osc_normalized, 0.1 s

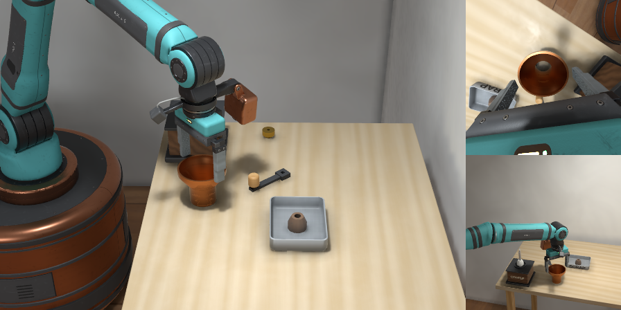R 835 -150 92, 0 0 -100, -96 29 0, 110. Camera 1664 -1142 939, -51 67 -54, 81 59 -2

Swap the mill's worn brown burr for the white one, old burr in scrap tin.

[-0.001, 0.000, -0.018, 0.000, 0.000, 0.000, -1.00]
